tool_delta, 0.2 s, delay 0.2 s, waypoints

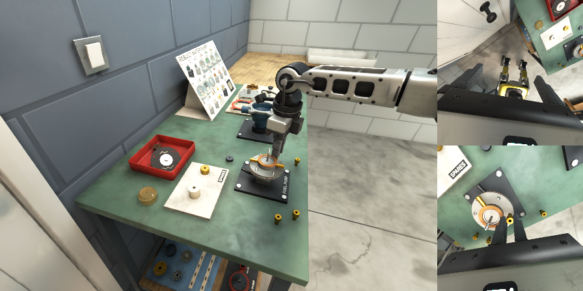R 169 356 466, 0 100 0, 60 0 80, 15. L -267 1 163, 0 100 0, 91 0 42, 110. Base. Head -25 36. Camera 458, 0 59 81, 100 0 0

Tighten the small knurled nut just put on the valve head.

R500500499500501610495 L500499499 B500500500 E502498
